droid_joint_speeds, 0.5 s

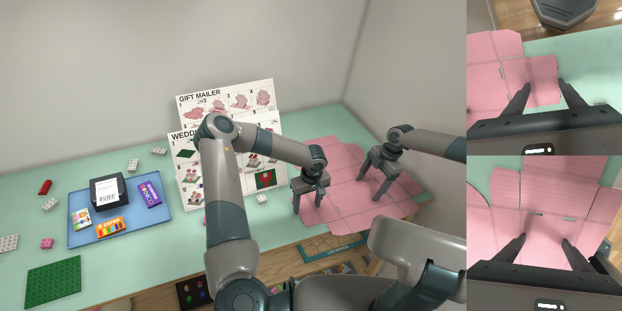R joints 100 26 -121 73 119 -65 -80, 703 -180 17, -8 17 -98, -90 -43 0, 96. L joints 104 20 -120 103 97 -59 103, 583 58 15, 3 -6 -100, -43 90 -7, 75. Torso joints 605. Base. Camera -167 222 987, 71 10 -70, 13 -99 -1

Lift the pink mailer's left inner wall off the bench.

[0.00, 0.00, 0.00, 0.01, 0.00, 0.00, 0.01, 0.25, 0.07, 0.04, 0.06, 0.05, 0.04, 0.00, 0.00, 0.44, 0.000, 0.000, 0.000, -0.002]
